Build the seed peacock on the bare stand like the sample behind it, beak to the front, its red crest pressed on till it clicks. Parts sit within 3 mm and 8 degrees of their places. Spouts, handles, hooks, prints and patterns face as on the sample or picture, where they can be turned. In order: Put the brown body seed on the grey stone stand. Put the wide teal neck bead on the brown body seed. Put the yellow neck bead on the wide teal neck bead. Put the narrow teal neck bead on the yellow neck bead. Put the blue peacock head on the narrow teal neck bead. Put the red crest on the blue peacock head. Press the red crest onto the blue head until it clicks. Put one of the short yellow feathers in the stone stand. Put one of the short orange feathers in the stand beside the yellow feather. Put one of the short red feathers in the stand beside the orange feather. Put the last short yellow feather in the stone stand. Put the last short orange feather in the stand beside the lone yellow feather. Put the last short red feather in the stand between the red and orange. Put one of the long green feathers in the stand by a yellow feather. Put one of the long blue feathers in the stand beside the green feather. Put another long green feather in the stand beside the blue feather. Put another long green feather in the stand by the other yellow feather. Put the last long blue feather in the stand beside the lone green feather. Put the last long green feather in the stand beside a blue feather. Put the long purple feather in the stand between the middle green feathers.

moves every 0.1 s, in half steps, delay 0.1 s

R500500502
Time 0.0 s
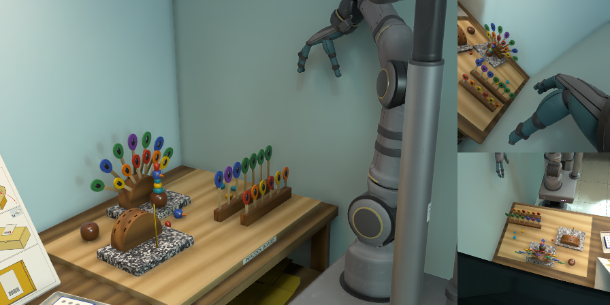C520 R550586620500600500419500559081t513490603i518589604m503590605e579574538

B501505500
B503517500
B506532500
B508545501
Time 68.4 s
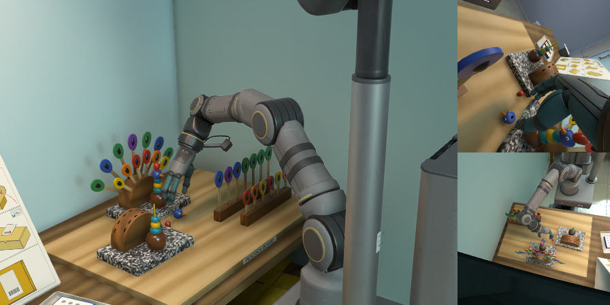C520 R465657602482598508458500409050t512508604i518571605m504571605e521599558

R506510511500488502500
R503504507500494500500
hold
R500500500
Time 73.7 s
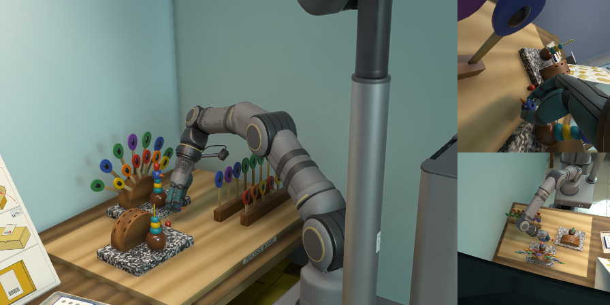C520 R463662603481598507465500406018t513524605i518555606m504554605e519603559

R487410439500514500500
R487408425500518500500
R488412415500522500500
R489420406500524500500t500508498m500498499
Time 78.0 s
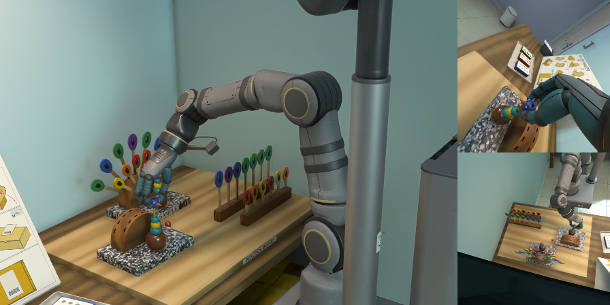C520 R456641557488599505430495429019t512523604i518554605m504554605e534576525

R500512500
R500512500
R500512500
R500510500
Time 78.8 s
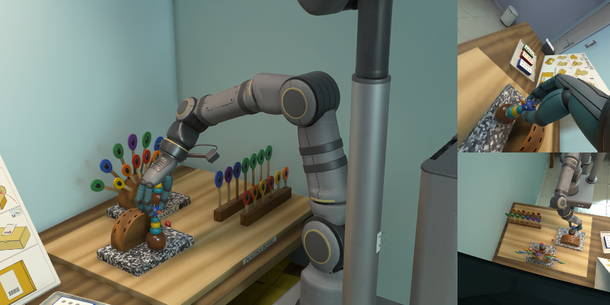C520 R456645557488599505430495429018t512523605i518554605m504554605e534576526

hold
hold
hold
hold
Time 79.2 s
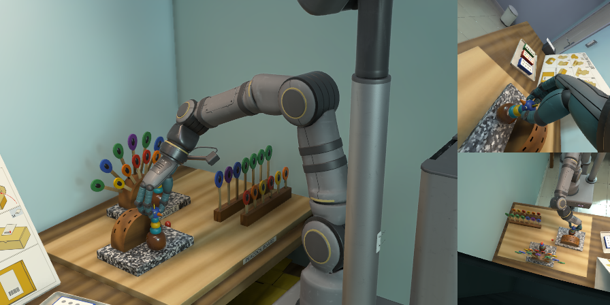C520 R456646557488599505430495429018t512523605i518554605m504554605e533576526

Rt503507498
hold
hold
Rt503508498m500498499
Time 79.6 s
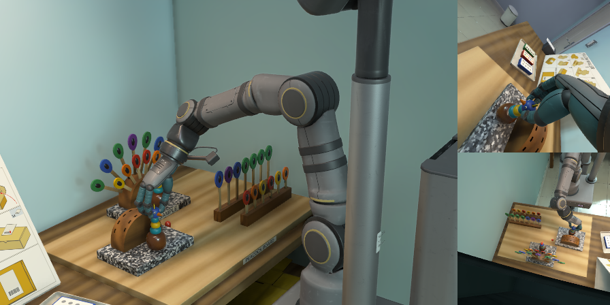C520 R456646557488599505430495429018t512523604i518554605m504554605e533576526

Rt503509498i499494498
Rt501505499i500497499m500499500
Rt500501500i500499500m500500501
R500498500t500499500i500501500m500501500
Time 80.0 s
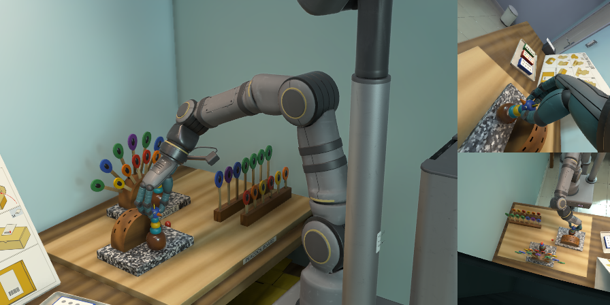C520 R456646557488599505430495429019t512522605i518555605m503554605e533576526

Rt500498500i500502500m500502500
Rt500498500i500503500m500503500
Rt500497500i500503500m500504500
Rt500493500i500509500m500508500
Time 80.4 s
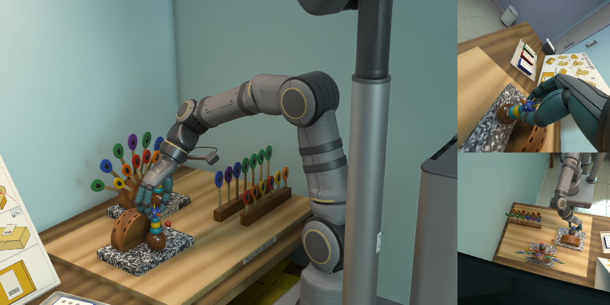C520 R456645557488599505430495429024t512520605i518557605m503557605e533576526

Rt501492500i500510500m500509500
Ri500508500m500508500
hold
Rt500498500
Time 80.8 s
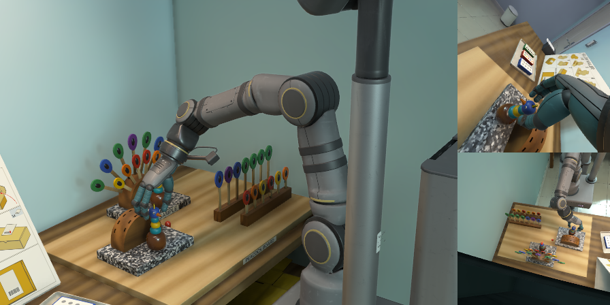C520 R456645557488599505430495429041t513513605i518566605m503566605e533576526

hold
hold
R500498502
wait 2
R500494502
R500488502
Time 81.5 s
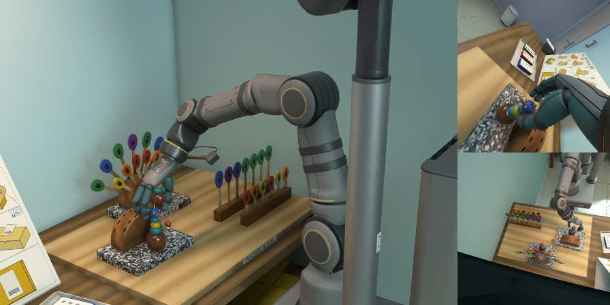C520 R456645557488599505430495429042t513512605i518567605m503567605e533576526

R502476502
R502462502
R499452504500504500500
R497452510498512498500
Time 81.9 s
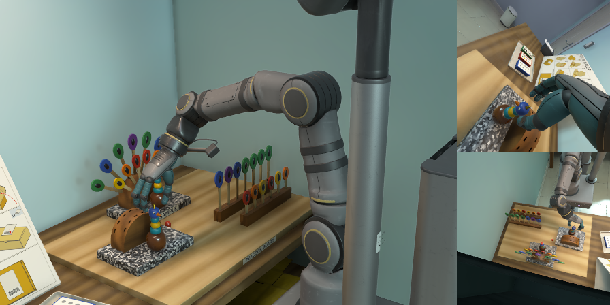C520 R456638558488599505428495430042t513512605i518567605m503567605e535576525

R496464516496520497500
R495482523496528497500
R494498529497536495500
R495508532495540495500
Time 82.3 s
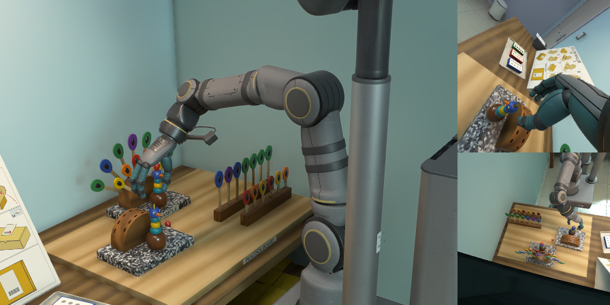C520 R455635561491599505418495442042t513512605i518567605m503567605e535576524

R495514532493544495500
R497516532492544497500
R498518530494544497500
R500520530494544497500
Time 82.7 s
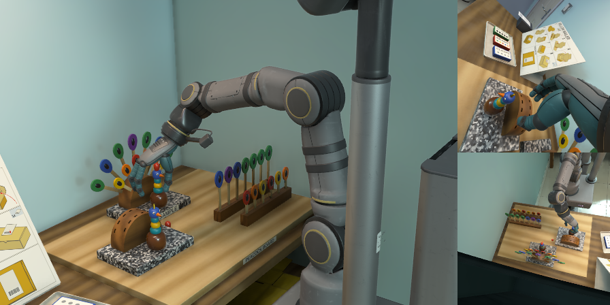C520 R455637567494600502406495467042t513512605i518567605m503567605e536576524

R502520529494546497500
R504522529492546497500
R504522527492544497500
R504522527492544499500
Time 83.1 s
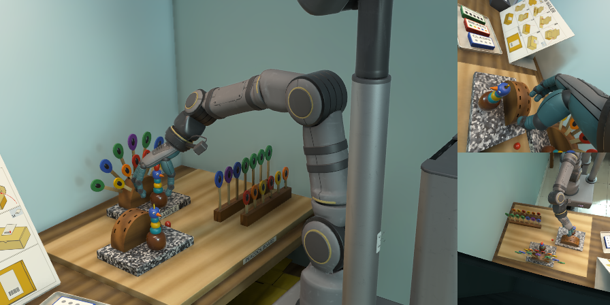C520 R456642572497600498400497500042t513512605i518567605m503567605e536575523

R504522527492544499500
R506522527494544499500
R506524525494544499500
R506524525494544501500
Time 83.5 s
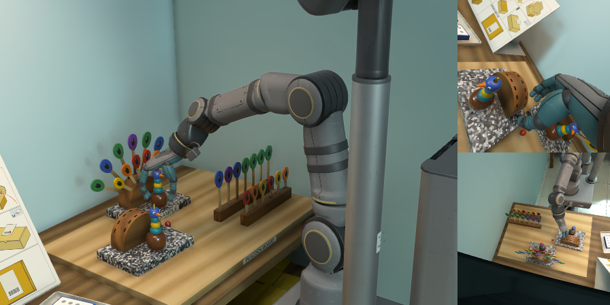C520 R457646577496600495404498528042t513512605i518567605m503567605e537575522

R506524525492544503500
R508522525492544503500
R508524525492544501500
R508522527493546503500
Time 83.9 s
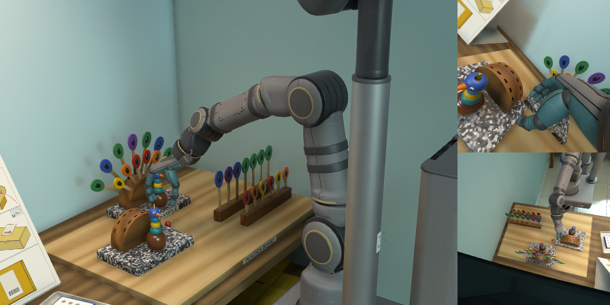C520 R458650581493599491414498551042t513512605i518567605m503567605e536575522

R506524527493546503500
R506522527493544503500
R506522527493544503500
R506522527495544505500
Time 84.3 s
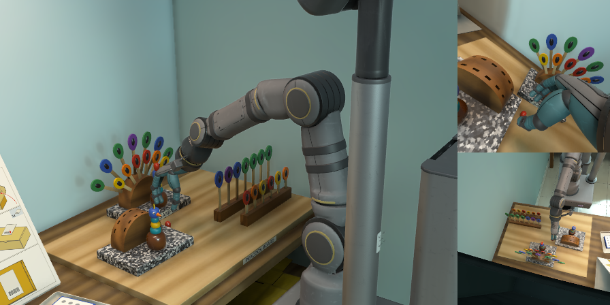C520 R459655586487599490435500576042t513512605i518567605m503567605e535576523

R504520525495544505500
R503518523495540505500
R501514520497532504500
R502510516497524504500
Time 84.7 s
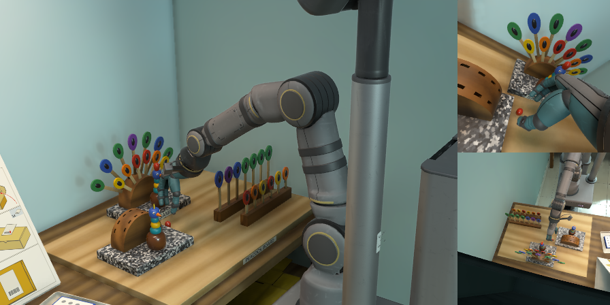C520 R460658590482598491455500589042t513512605i518567605m503567605e532576524

R503506510500514502500
hold
R500500502500502500500
R500500502
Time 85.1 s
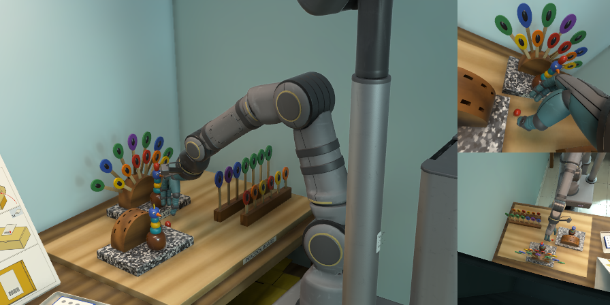C520 R460659591481598492459500591042t513512605i518567605m503567605e531576524

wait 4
R500500500
hold
hold
R500506500t500503500i500498500m500498500
R500514500t500506500i500495500m500495500
R498524500i500495500
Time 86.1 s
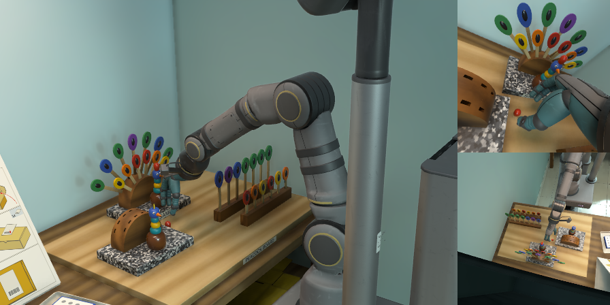C520 R460660591481598492459500591038t513514605i518565605m503565605e531577524

R496534499t500505500i500495500m500495500
R494540497t500501500i500499500m500500501
R492540497t500505499i500496499m500499500
R494532497t500502500i500498500m500498500
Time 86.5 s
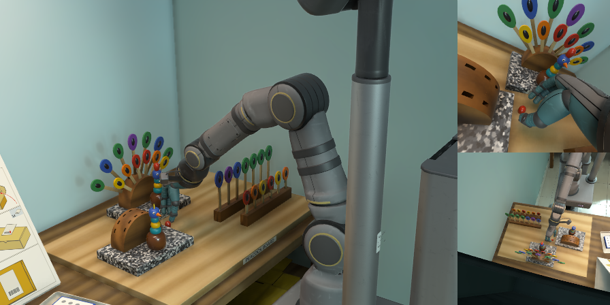C520 R459667590481598491459500591030t513518605i518561605m503562606e527578525

R496522499t500503500i500498500m500498500
R498512500t500506499i500496499m500497499
Rt500499500i500499500m500499500
Rt500498500m500499500
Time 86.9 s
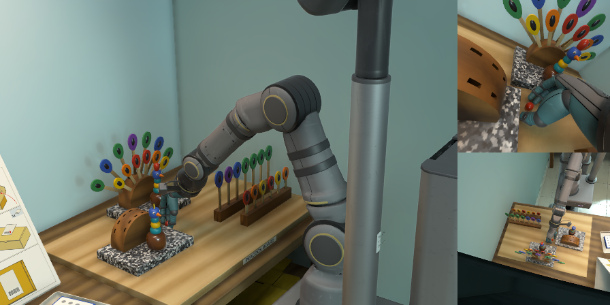C520 R458670590481598491459500591022t513523604i518557605m503559605e525579526

Ri500502501
hold
Rt500502500i500497500m500497500
Rt500508500i500494500m500492500
Rt500511500i500494500m500490500
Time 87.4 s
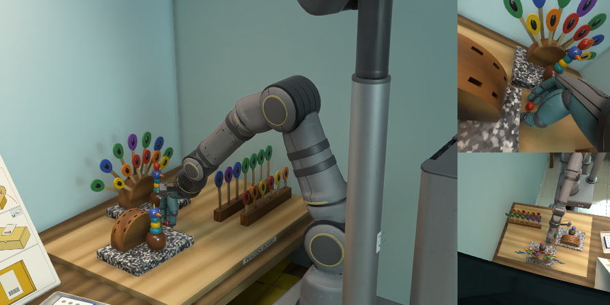C520 R458670590481598491459500591024t513521604i518557605m503557605e525579526

Rt500504500i500494500m500495500
Rt500504500i500494500m500496500
Rt500501499i500498499m500499499
Rt500505499i500498499m500498499
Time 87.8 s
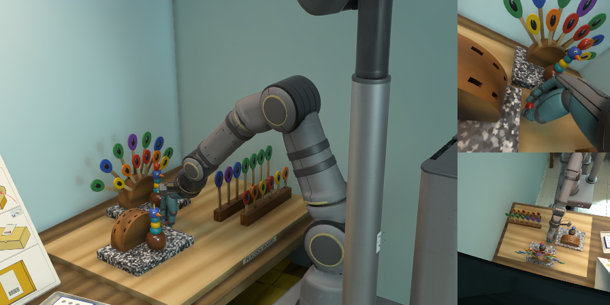C520 R458670590481598491459500591010t513527605i518550606m503550605e525579526

Rt500505498
Rt500505498i500498499
Ri500497499
Rt500505499i500496499m500497499
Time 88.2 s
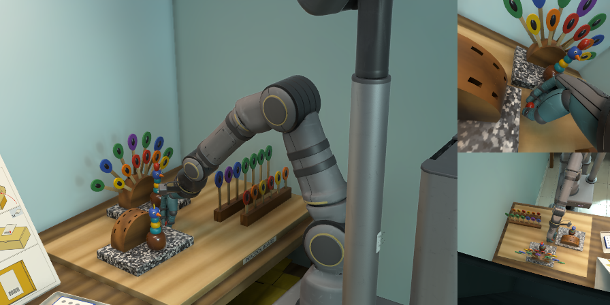C520 R458670590481598491459500591009t513529604i518550605m503550605e525579526

hold
hold
Rt500506498
Rt500507498
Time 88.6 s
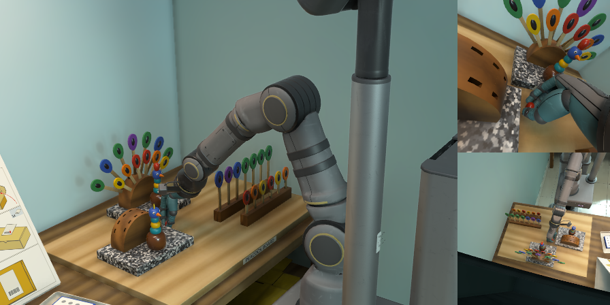C520 R458670590481598491459500591008t513529604i518550605m503549605e525579526

R500494502i499496499
R500488502m500497499
R500476500
R503466496
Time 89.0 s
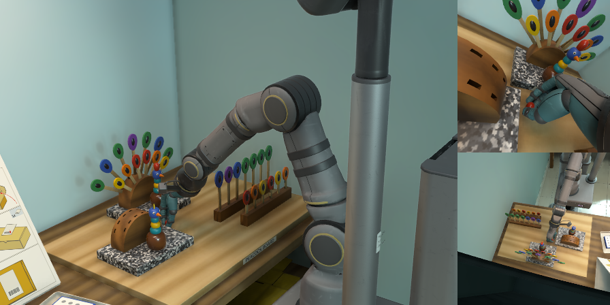C520 R458668590481598492459500591008t513529604i517550605m503550605e526578526

R504448488t500507498i500495498
R505432480
R507416467t500508498m501496499
R507408452
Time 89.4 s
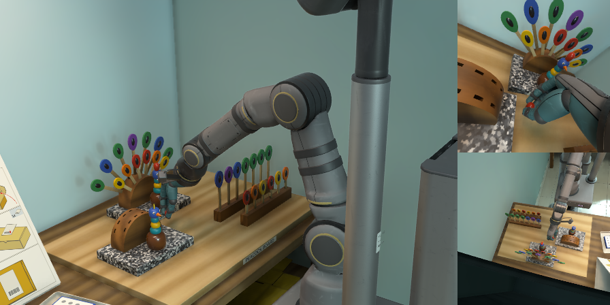C520 R459658587481598492459500591008t513529604i518549605m503549605e533576521

R505404440
R502406432
R495418422
R490436416
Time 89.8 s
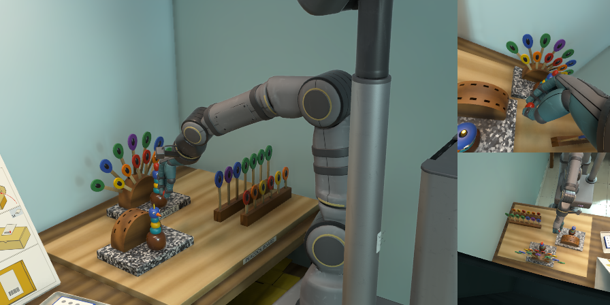C520 R459641576481598492459500591008t513529604i518549605m504549606e546574515

R486462415
R483484423
R486502443
R487510464
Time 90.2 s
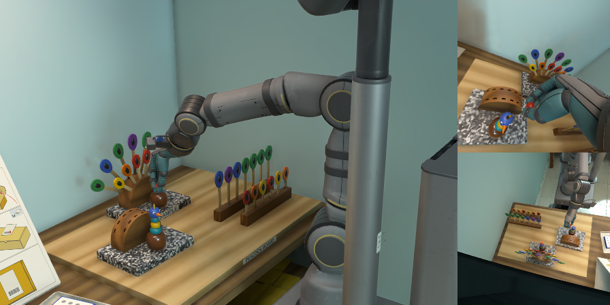C520 R456634560481598492459500591008t513529604i518549605m504549606e550574512

R492508483
hold
hold
hold
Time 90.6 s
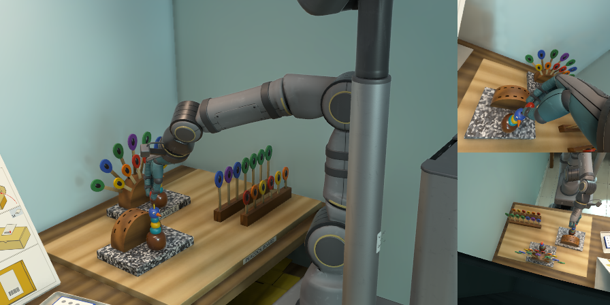C520 R455635557481598492459500591008t513529604i518549605m504549606e550574512

R500502502
R500506500
R500510500
R500508500
R500506502
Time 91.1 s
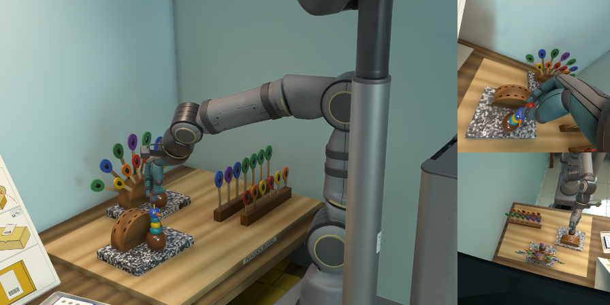C520 R455637557481598491459500591008t513529604i518549605m504549606e549574512

R500506502
R500506502
hold
R500504502
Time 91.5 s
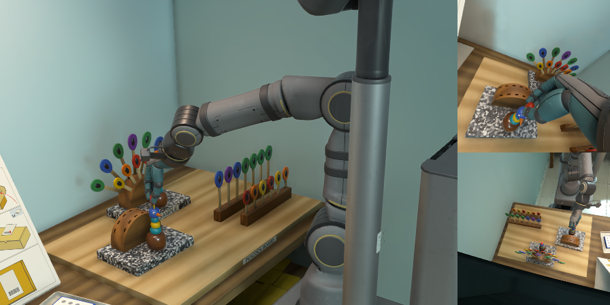C520 R455638557481598491459500591008t513529604i518549605m504549606e549574512

R500504502
R500506502
hold
R500506500
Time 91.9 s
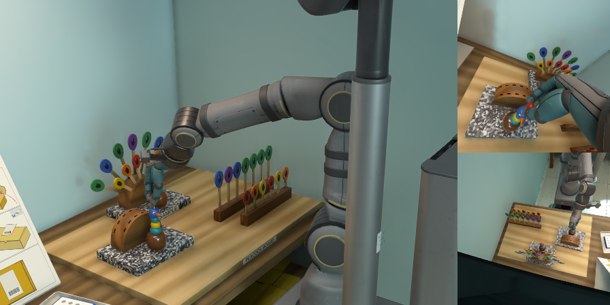C520 R456639557481598491459500591008t513529604i518549605m504549606e549574512

R500508500
R500510500
Rt501509497i500497499m500495497
hold
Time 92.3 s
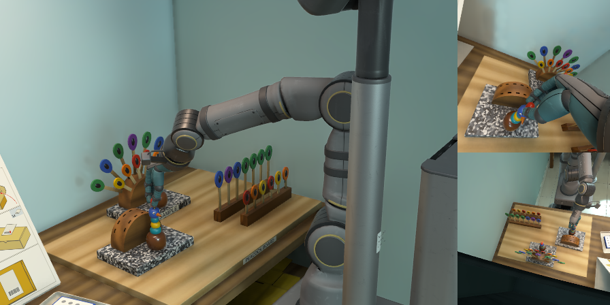C520 R456640557481598491459500591008t513529604i518549605m504550606e549574512

hold
hold
Rt500504499i500498499m500497499
Rt500499500i500499500m500500501
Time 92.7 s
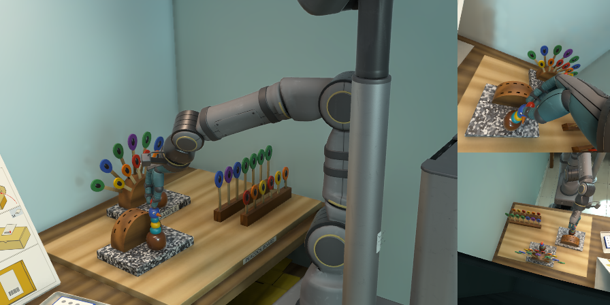C520 R456640557481598491459500591008t513530604i518550605m503550605e549574512

R498498502i500501500m500501500
Rt500498500i500502500m500502500
Rt500498500i500502500m500502499
Rt500497500i500503500m500503500
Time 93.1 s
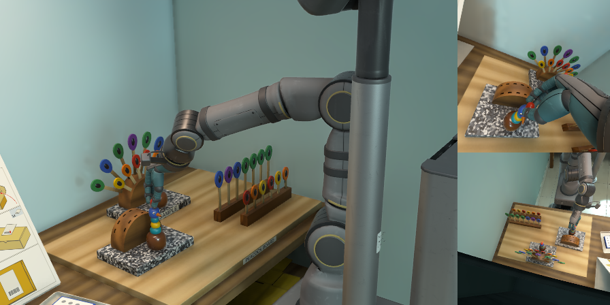C520 R455640557481598491459500591011t513528604i518551605m503552605e549574512

Rt500497500i500503500m500503500
Rt500497500m500503500
Ri500502500
Rt500498500
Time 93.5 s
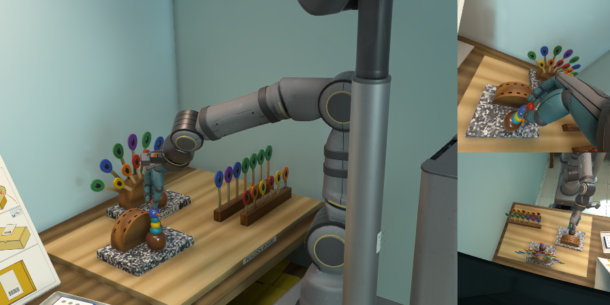C520 R455640557481598491459500591019t512524604i518555605m503555605e549574512

Rm500501500
hold
R500498500i500501500
hold
R500496502500500498500
R500494502501500494500
R500490502503500490500
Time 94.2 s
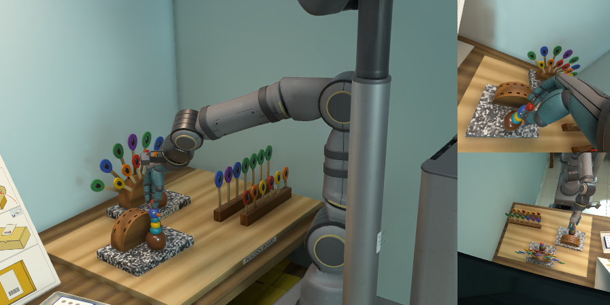C520 R455639557482598492459500591021t512523604i518556605m503556605e548574512

R498484500506500485500
R498480502509500481500
R496480501511500479500
R498482502509500481500
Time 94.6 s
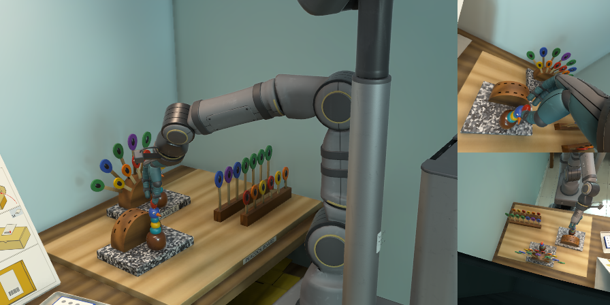C520 R455636557495600497459500591021t512523604i518556605m503556605e545574513

R498486502506500487500
R500492502503500490500
hold
hold
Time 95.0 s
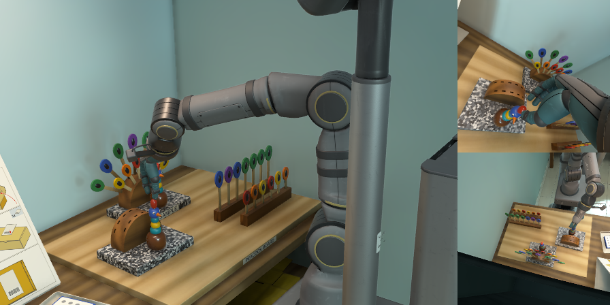C520 R455634557500600500459500591021t512523604i518556605m503556605e543574513

hold
Rt500504500i500496500m500495500
R500502502
R500504502t500504500i500496500m500495500
R500506502t500504500i500496500m500495500
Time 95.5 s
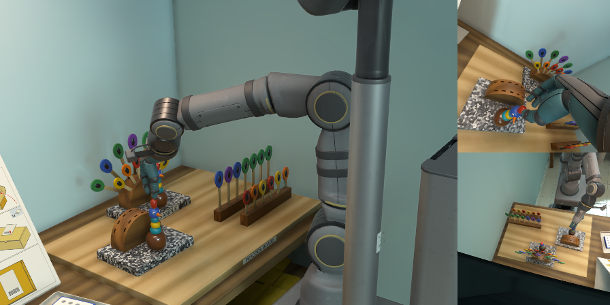C520 R455635557500600500459501591013t513527604i518552605m503551605e543574513

Ri500496500m500495500
R500504502t500503500i500496500m500495500
Rt500504500i500495500m500495500
Ri500495500m500495500
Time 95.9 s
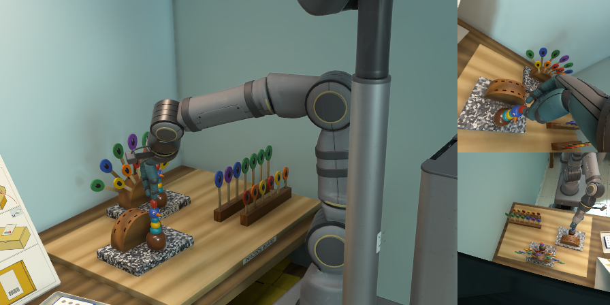C520 R455635557500600500459501591005t513530604i518548605m503546605e543574513

Rt500504500i500495500m500496500
Rt500504500i500495500
Rt500504500
hold
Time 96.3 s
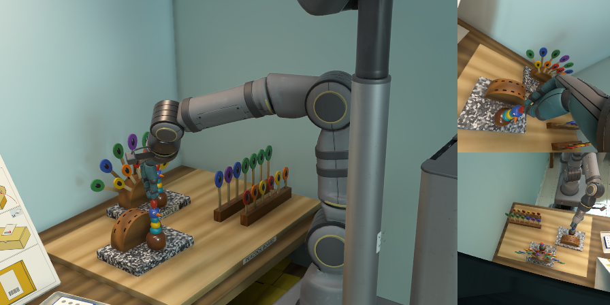C520 R455636557500600500459500591000t513534604i518543606m503542605e543574513

R500502502t500504498i499496498m500498499
R500504502t501509497i499492497m500497498
R500508502t501508497i499493497
R500512502t501503499i499497499m500499500
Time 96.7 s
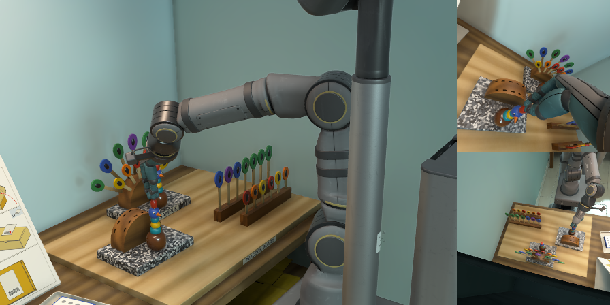C520 R455636557500600500459500591000t512536604i518542605m503541604e543574513

R500514500i499497499
R500514500t501505499i499496499
R500516500500500500500t502510496i499492497m501498499
R500520500t502513495i499490496m501498499
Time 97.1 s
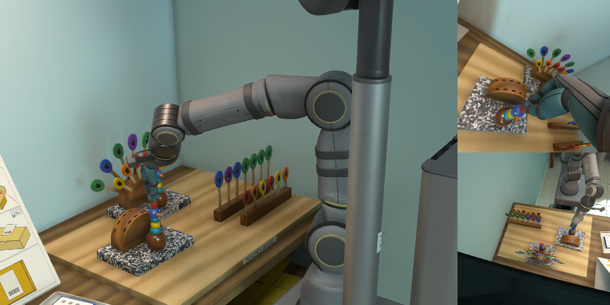C520 R456637557500600500459500591000t512535604i517542605m503539603e542574513

R498524500t502511496i499492497m500497500
R498528500t501506498i500496498m500499501
R498530500
R500532500
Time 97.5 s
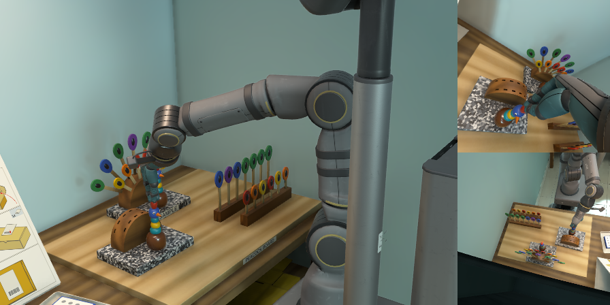C520 R455638558499600501459499591000t512534604i518540605m504537603e542574513

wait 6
R498524498
R498514498
R498502498
R498488498
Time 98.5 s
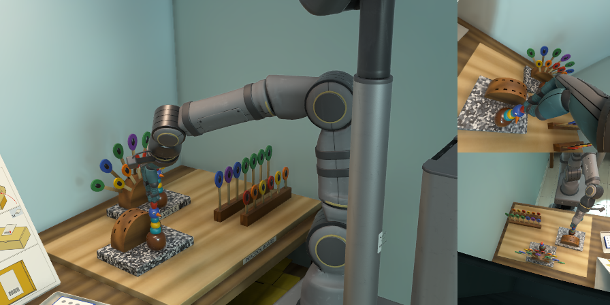C520 R455637557500600500459500591000t512534604i518540605m504538604e542574513

R500480500
R500478502m500501500
R500484502t501508498i499497499
Rt501509497i499496498m500500499
